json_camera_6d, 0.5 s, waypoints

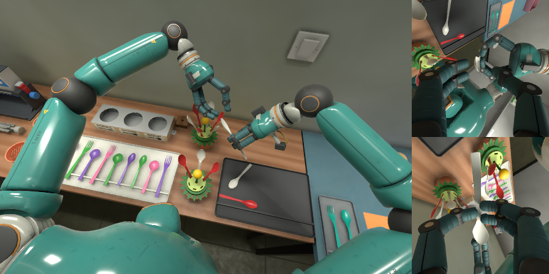R 84 7 556, -62 36 70, -52 48 -71, 2, tips 0 -12 130, 12 7 130, -12 7 130. L 40 -79 539, 53 82 20, 67 -26 -69, 36, tips 0 27 146, 12 -26 147, -12 -26 146. Base. Camera 1588, 5 -54 -84
{"right": {"position": [0.084, 0.007, 0.556], "rotation": [0.588, 0.801, 0.109, -0.520, 0.478, -0.707], "gripper": 0.002, "thumb": [0.000, -0.012, 0.130], "index": [0.012, 0.007, 0.130], "middle": [-0.012, 0.007, 0.130]}, "left": {"position": [0.040, -0.079, 0.539], "rotation": [0.512, -0.505, 0.695, 0.674, -0.265, -0.689], "gripper": 0.036, "thumb": [0.000, 0.027, 0.146], "index": [0.012, -0.026, 0.147], "middle": [-0.012, -0.026, 0.146]}, "base": [0.000, 0.000, 0.000]}

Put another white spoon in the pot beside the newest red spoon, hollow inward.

{"right": {"position": [0.084, 0.007, 0.556], "rotation": [0.588, 0.802, 0.108, -0.521, 0.477, -0.708], "gripper": 0.000, "thumb": [0.000, -0.006, 0.126], "index": [0.012, 0.003, 0.128], "middle": [-0.012, 0.004, 0.129]}, "left": {"position": [0.041, -0.057, 0.547], "rotation": [0.400, -0.442, 0.803, 0.762, -0.326, -0.559], "gripper": 0.022, "thumb": [0.000, 0.019, 0.146], "index": [0.012, -0.016, 0.147], "middle": [-0.012, -0.019, 0.147]}, "base": [0.000, 0.000, 0.000]}
